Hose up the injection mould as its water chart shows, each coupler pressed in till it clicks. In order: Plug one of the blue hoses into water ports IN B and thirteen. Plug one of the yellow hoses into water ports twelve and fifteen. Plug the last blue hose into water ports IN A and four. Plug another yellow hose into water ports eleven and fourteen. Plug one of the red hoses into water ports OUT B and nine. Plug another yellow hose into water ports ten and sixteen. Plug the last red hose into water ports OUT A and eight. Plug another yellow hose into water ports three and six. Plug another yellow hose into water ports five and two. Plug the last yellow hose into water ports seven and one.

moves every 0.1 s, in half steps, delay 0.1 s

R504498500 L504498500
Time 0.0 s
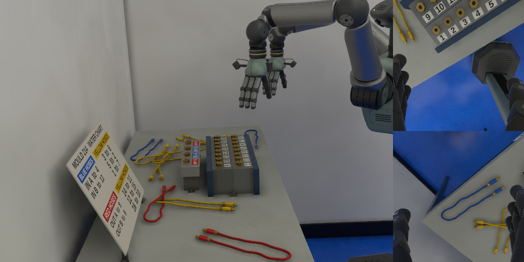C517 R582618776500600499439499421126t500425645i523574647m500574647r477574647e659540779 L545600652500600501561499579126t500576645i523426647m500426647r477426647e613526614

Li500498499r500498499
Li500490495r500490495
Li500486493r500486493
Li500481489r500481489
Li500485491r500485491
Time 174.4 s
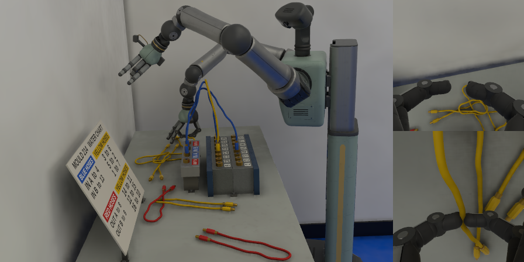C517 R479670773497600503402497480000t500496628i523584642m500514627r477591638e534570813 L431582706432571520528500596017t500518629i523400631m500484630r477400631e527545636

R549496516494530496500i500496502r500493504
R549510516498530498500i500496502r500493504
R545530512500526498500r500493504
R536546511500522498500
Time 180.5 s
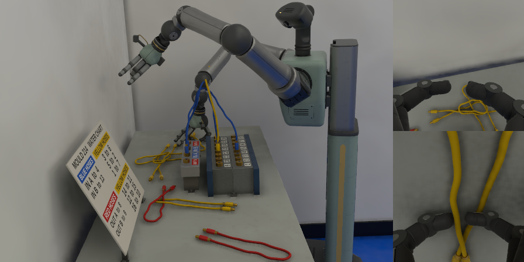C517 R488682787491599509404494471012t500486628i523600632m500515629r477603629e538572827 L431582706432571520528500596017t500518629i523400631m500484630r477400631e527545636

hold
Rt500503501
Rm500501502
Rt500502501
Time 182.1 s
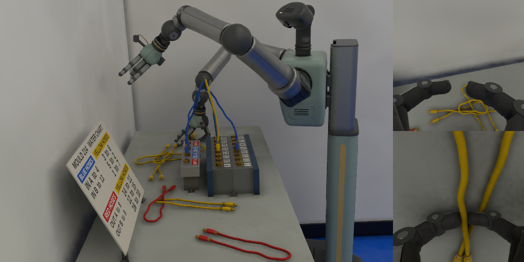C517 R489682787491599509404494471004t500495628i523600632m500517629r477603629e538572827 L431582706432570520528500596017t500518629i523400631m500484630r477400631e527545636

Rt500502498i500498502m500493498r500495504
Rt500503498i500494504r500494505
Ri500493505r500494505
Ri500494505r500494505
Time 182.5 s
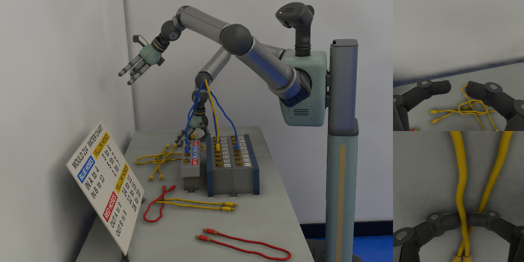C517 R488682787491599509404494471004t500495627i523597634m500516628r477598633e538573827 L431582706432571520528500596017t500518629i523400631m500484630r477400631e527545636

Ri500493505r500493505
Rr500493504
R506492500t500507496m500488495r500493504
R506468502t500512491m500479488r500493504
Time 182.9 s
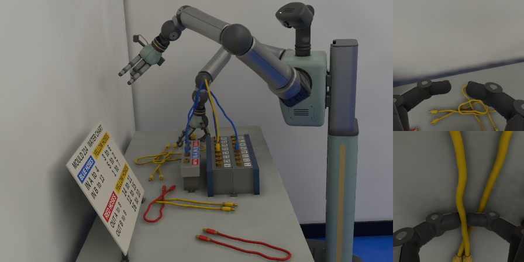C517 R488682787490599508404493471004t500494627i523595635m500516628r477589639e538573827 L431582706432571520528500596017t500518629i523400631m500484630r477400631e527545636

R504446502t500515489i500493504m500476485
R502432502i500493504m500476485r500495503
R504424502t500514490i500493504m500478487r500494503e518456499
R504414504t500510493i500493504m500483491r500493503e524448497
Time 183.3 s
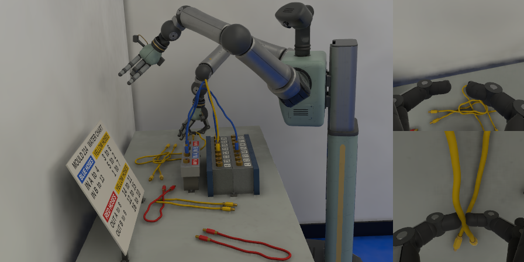C517 R489670787492599509404494471002t500495627i523586641m500515628r477583642e541567828 L431582706432571520528500596017t500518629i523400631m500484630r477400631e527545636

R504406506500496500500t500507496i500493504m500488495r500493503
R506402506500490500500t500506497i500494503m500490496
R506408504502480500500i500497501r500498501
R506422504504468500500m500489495r500501500
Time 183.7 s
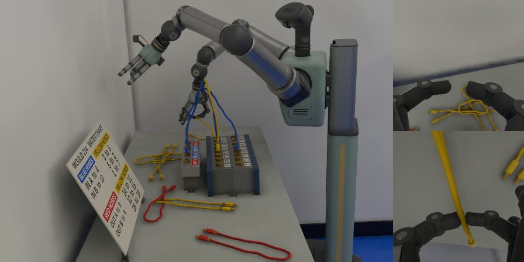C517 R489650788491599508406494466003t500495628i523578645m500515629r477576645e547556829 L431582706432571520528500596017t500518629i523400631m500484630r477400631e527545636

R506432502504460500500i500499500e528456489
R506444500506454502500t500509494m500486493
R508450500506452502500t500511493m500483491
R508454500506450502500t500512492i500501500m500481489
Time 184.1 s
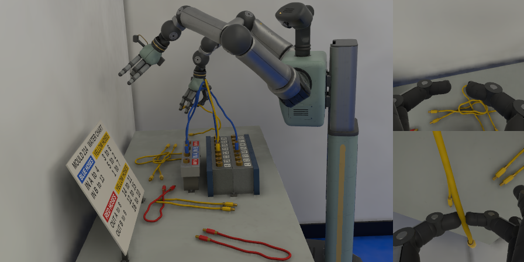C517 R490637788487599508422495438003t500495628i523577645m500515629r477577645e554546828 L431582706432571520528500596017t500518629i523400631m500484630r477400631e527545636

R506456500508450502500t500514490m500478487
R506456500508450502500t500515489m500476485
R506456500508450502500t500516488m500475484e526470491
R508458500510450502500
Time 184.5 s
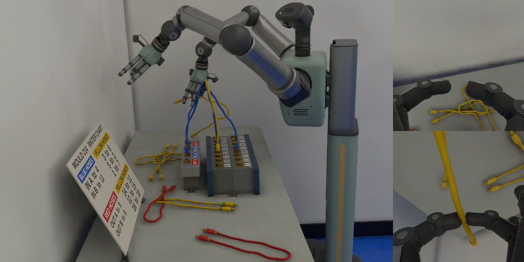C517 R491627788482598508450498413002t500495628i523578645m500515629r477577645e560540828 L431582706432571520528500596017t500518629i523400631m500484630r477400631e527545636

R508456500510450502500
R506456500510452502500
R506456500510450502500
R508458500512450502500
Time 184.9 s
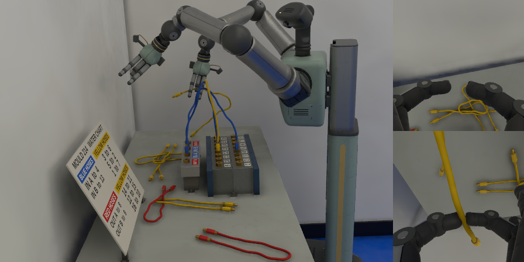C517 R492618787478597508486505401002t500496628i523578645m500515629r477577645e566534827 L431582706432571520528500596017t500518629i523400631m500484630r477400631e527545636

R508458500512452502500e528476487
R506454500512452502500
R506456498512452502500
R508456500514452501500
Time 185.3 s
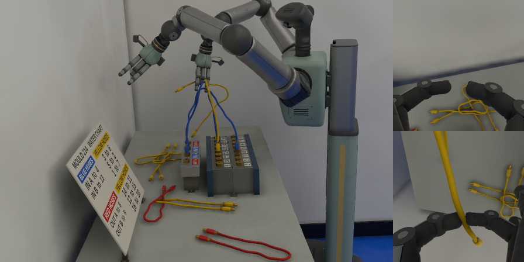C517 R493608787473596508522514404002t500496628i523578645m500515629r477577645e573529825 L431582706432571520528500596017t500518629i523400631m500484630r477400631e527545636

R508458500514452501500e516490501
R508458500516450501500e514494503
R510462500516450501500e520490499
R514466499516450501500e524488499
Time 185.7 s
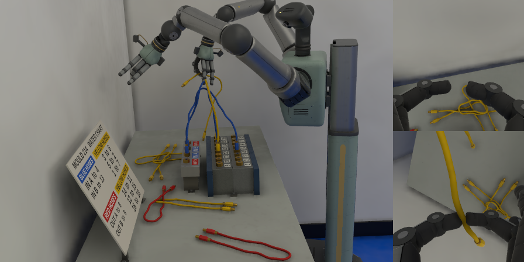C517 R494600786469595508555524420002t500496628i523578645m500515629r477577645e577526825 L431582706432571520528500596017t500518629i523400631m500484630r477400631e527545636

R518468497518450501500e516496507
R520472497518450501500e514498509
R522478499518450499500
R526482499518450499500
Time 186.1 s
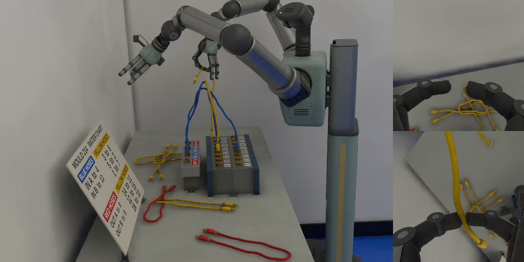C517 R497593786465593507580534450002t500496628i523578645m500515628r477577645e582524826 L431582706432571520528500596017t500518629i523400631m500484630r477400631e527545636

R528484499520450499500
R528486497520450499500e513504514
R528488497520450497500e511506516
R528488499520452497500e518498509
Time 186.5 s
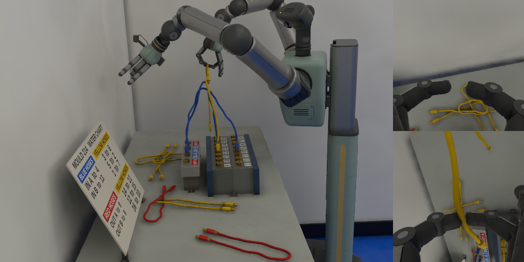C517 R503590785462592507592538489002t500496628i523578645m500515628r477577645e587523828 L431582706432571520528500596017t500518629i523400631m500484630r477400631e527545636

R528488497520450499500e526494505
R530488497520450499500e517500513
R530488499520452499500e509506518
R528488499522452499500
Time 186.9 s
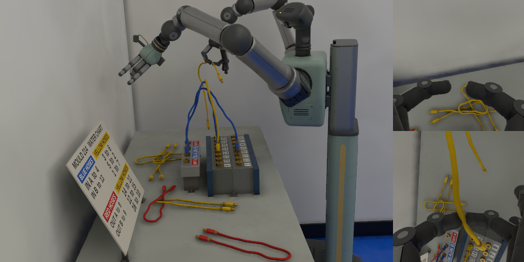C517 R508588785460591507588536529002t500496628i523578645m500515628r477577645e592523830 L431582706432571520528500596017t500518629i523400631m500484630r477400631e527545636

R528488499522450499500
R530486497522450497500
R530486497522452499500
R530488497522452499500e516502511
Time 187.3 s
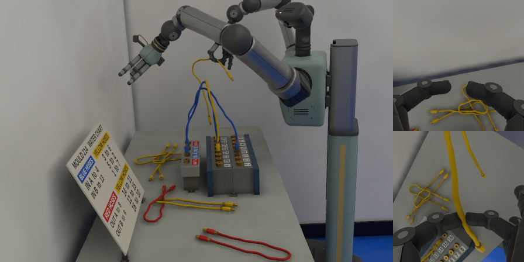C517 R514586784458591507571528565002t500496628i523578645m500515628r477577645e597523833 L431582706432571520528500596017t500518629i523400631m500484630r477400631e527545636

R528488497522452499500e509506516
R528488499524452499500
R528492499524452499500
R528500497524452497500
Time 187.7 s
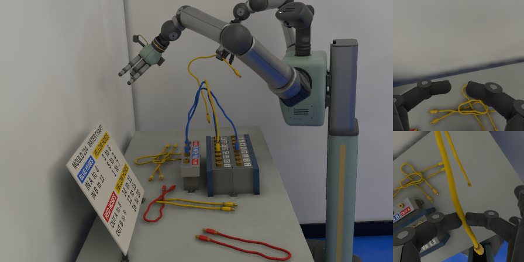C517 R519584784455589506542514590002t500496628i523578645m500515628r477577645e601523835 L431582706432571520528500596017t500518629i523400631m500484630r477400631e527545636

R524520497520458497500
R516548499514468495500e475522527
R504570502508480494500
R496584504504490494500
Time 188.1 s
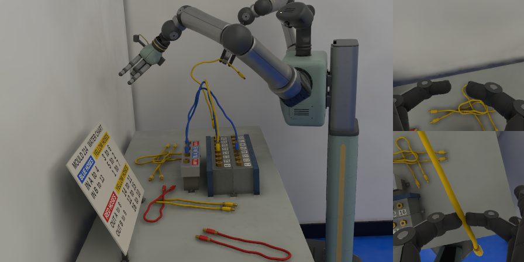C517 R523591783456590506515501599001t500496628i523578645m500515628r477577645e601525838 L431582706432570520528500596017t500518629i523400631m500484630r477400631e527545636

R492586504500496492500
R492586508498498490500
R491586514498498490500e453526514
R487586519498498488500e452528512
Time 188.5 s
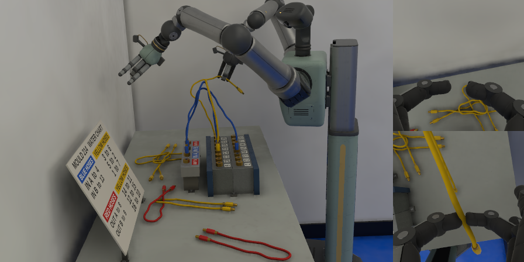C517 R521610785462592505511500599002t500496628i523578645m500515628r477577645e591531842 L431582706432571520528500596017t500518629i523400631m500484630r477400631e527545636

R485586525497496486500e451534516
R483584531499496486500
R486578541499494486500
R490572550499492484500
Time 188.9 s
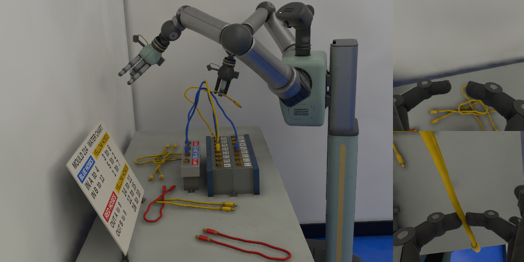C517 R517629790472596503508499600002t500496628i523578645m500515628r477577645e580538845 L431582706432571520528500596017t500518629i523400631m500484630r477400631e527545636

R494562562499490484500
R497554574499488486500
R497548580500488488500e507534532
R495548578500488488500t500514490i500499500m500477486e501542532
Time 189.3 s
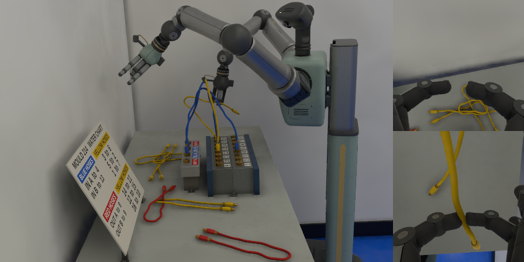C517 R515643805483599500500500600002t500496628i523578645m500515628r477577645e577547852 L431582706432571520528500596017t500518629i523400631m500484630r477400631e527545636

R491548568502488488500t500515488m500475484e489552530
R484554557502488490500t500514490m500477486e477544517
R478558543502490490500t500512491m500479488r500499500e466534503
R471558529502492492500t500510493i500499500m500483491e458540500
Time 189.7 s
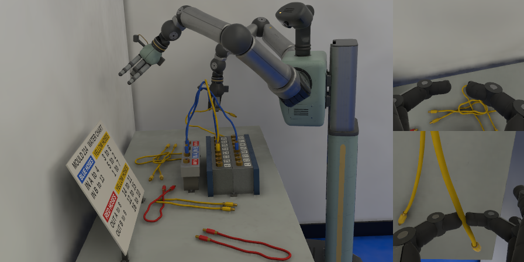C517 R512654819492600499491500600002t500496628i523577645m500515629r477577645e576557858 L431582707432571520528500596017t500518629i523400631m500484630r477400631e527545636

R467560519502492494500t500511492m500481489e452548496
R465560513502494496500t500513490i500501500m500478487r500501500
R472546507500496498500t500512492i500501500m500481489
R488520502500498500500t500513490m500478487
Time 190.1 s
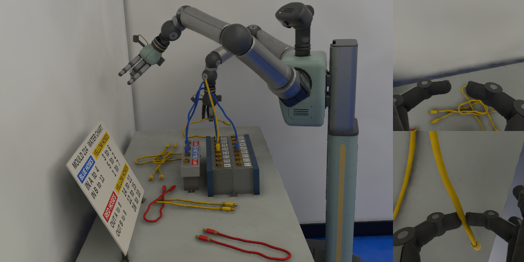C517 R504668823497600500486500599002t500495628i523577645m500515629r477577645e566565857 L431582706432571520528500596017t500518629i523400631m500484630r477400631e527545636

Rt500515489m500476485
Rt500512492i500499500m500480489r500498500
Rt500509494i500497501m500485493r500496501
Rt500507496i500498501m500488495r500498501
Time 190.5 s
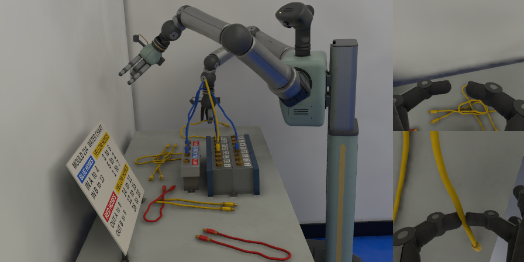C517 R503669823497600500485500599002t500495628i523576646m500515629r477576646e564567857 L431582706432571520528500596017t500518629i523400631m500484630r477400631e527545636

Ri500501500r500501500
R500500498
Rr500502499
R500498500
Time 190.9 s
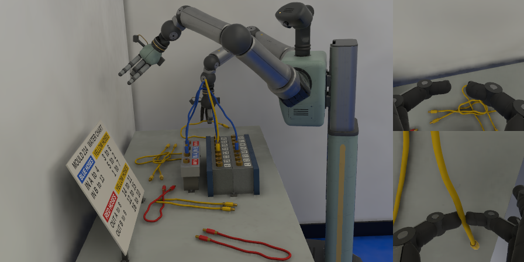C517 R503669823497600500486500599002t500495629i523577646m500515630r477576646e564567856 L431582706432571520528500596017t500518629i523400631m500484630r477400631e527545636

hold
R502498500i500501499
hold
R500502500500498500500
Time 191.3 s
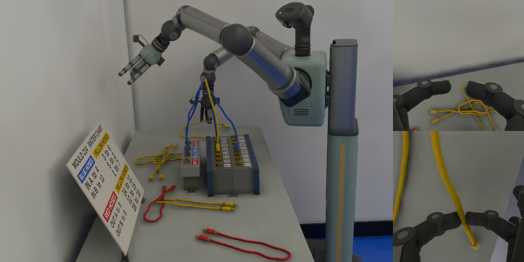C517 R503669823497600500486500599002t500495629i523577645m500515630r477577645e564567856 L431582706432571520528500596017t500518629i523400631m500484630r477400631e527545636

R486524505500496498500
R472548507502496496500
R470554509502496496500
R476542507500496496500
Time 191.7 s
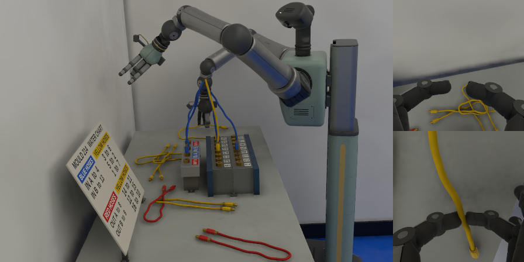C517 R499676824499600500483500599002t500495629i523578645m500515630r477577645e560570854 L431582706432571520528500596017t500518629i523400631m500484630r477400631e527545636

R488520504t500509493m500485492
R498508502t500508494m500486493
Rt500510493m500484491
Rt500512491m500481489
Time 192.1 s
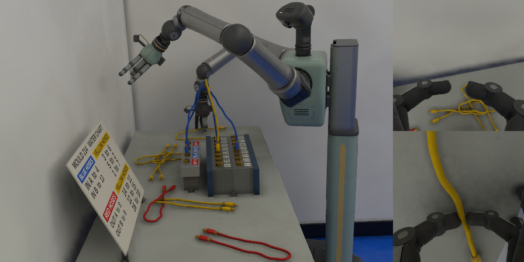C517 R496679824500600502482498598002t500495628i523579644m500515629r477579644e555573851 L431581706432570520528500596017t500518629i523400631m500484630r477400631e527545636

R500506502496498500500t500513490m500479487
Rt500515489m500476485r500499501
Rt500510492i500502499m500480489r500502499
Rt500499497i500512494m500490496r500510495
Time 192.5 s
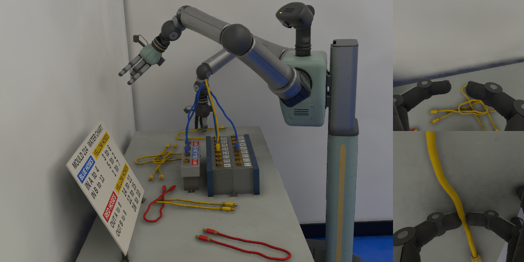C517 R496680824500600502482498598002t500495628i523579644m500515629r477579644e555573851 L431582706432571520528500596017t500518629i523400631m500484630r477400631e527545636

Rt500489501i500520488m500500501r500515491
Rt500487501i500513492m500502502r500519487
Rt500488501i500513490m500504502r500517488
Rt500493500r500510492
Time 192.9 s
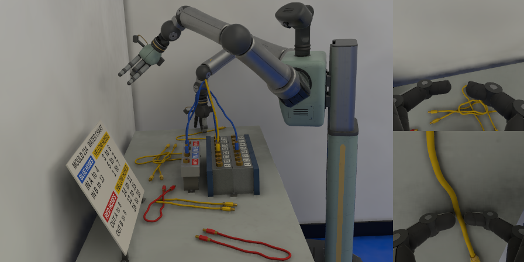C517 R496681825500600501482499598012t500485629i523596634m500515630r477596634e555573852 L431582706432571520528500596017t500518629i523400631m500484630r477400631e527545636

R504496498t500498500i500505496m500501500r500504497
hold
hold
R502498500
R502476500
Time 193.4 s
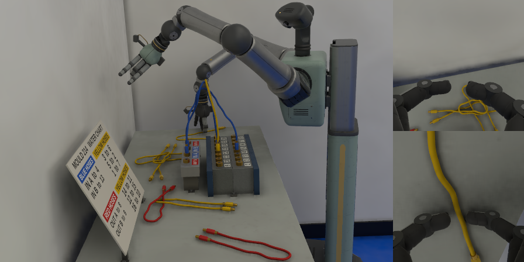C517 R496680824500600500481500598017t500481629i523603629m500516631r477603628e556573852 L431582706432571520528500596017t500518629i523400631m500484630r477400631e527545636

R504448500
R520434503
R538434506
R554444510
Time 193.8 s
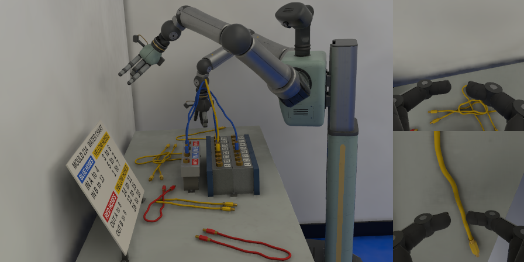C517 R497671825500600500481500598017t500481629i523603629m500516631r477603629e559569853 L431582706432571520528500596017t500518629i523400631m500484630r477400631e527545636

R565454511
R559464512
R548470508e539482514
R530482505
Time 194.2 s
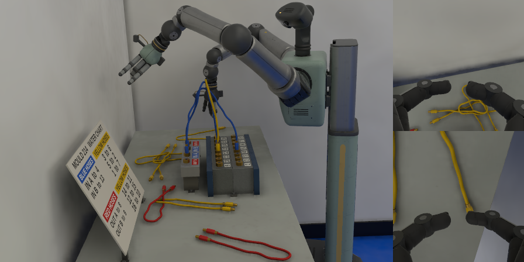C517 R510661827499600500481500598017t500481629i523603629m500516631r477603629e571564860 L431582706432571520528500596017t500518629i523400631m500484630r477400631e527545636

hold
hold
hold
R484482503502496502500 L521498517
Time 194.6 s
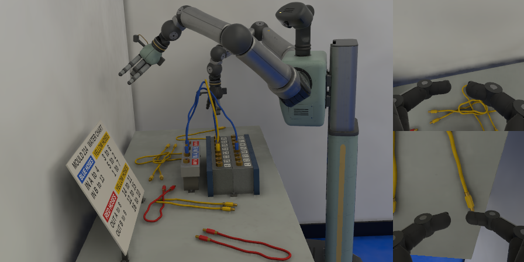C517 R513659828500600500481500598017t500481629i523603629m500516631r477603629e575562861 L431582706432571520528500596017t500518629i523400631m500484630r477400631e527545636

R466464505506492506500 L543498536500498500500
R450448508508488508500 L562496552502496500500
R438440510508486508500 L573496563
R430432513510484510500 L581496571502498500500
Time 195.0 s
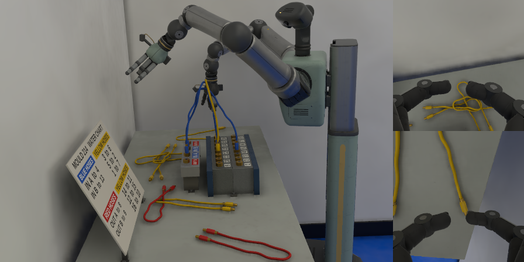C517 R506653829497600503476496597017t500481629i523603629m500516631r477603629e572558857 L438582713432570519527500596017t500518629i523400631m500484630r477400631e528543638

R428430513510484510500 L583498577502496498500e508464548
R436434511510484510500 L585498577502496498500e510462556
R446444510510486508500 L587498577e514462559
R458456508508490506500 L587498577502498500500e529452563
